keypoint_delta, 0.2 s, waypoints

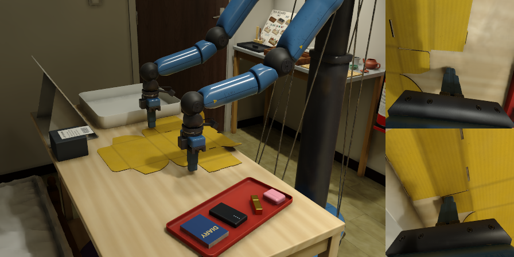R -169 636 1500, 0 100 0, 43 0 -90, 0. L 0 637 1141, 0 100 0, 43 0 -90, 0. Base. Camera 663, 0 40 92, 100 0 0

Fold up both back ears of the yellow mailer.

R479508520497500504504500498 L501508530502500500500500499 B500500500
